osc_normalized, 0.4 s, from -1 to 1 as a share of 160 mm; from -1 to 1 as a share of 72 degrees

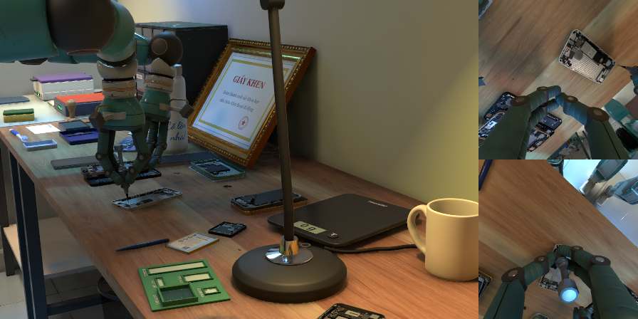R 498 -113 70, 0 0 -100, -67 75 0, 3, tips 0 -10 144, 12 8 146, -12 12 145. L 581 20 56, -28 -12 -95, -70 -65 29, 0, tips 0 4 145, 12 -4 146, -12 -5 146. Base. Camera 172 -1256 391, 43 87 -25, 90 -45 -2

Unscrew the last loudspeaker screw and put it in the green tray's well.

[-0.013, 0.018, 0.001, 0.000, -0.001, -0.602, 1.00, 0.000, 0.000, 0.000, 0.000, 0.000, 0.000, 0.000, 0.000, 0.000, 0.000, 0.000, 0.000, 0.000, 0.000, 0.000, 1.00, 0.000, 0.000, 0.000, 0.000, 0.000, 0.000, 0.000, 0.000, 0.000, 0.000, 0.000, 0.000]
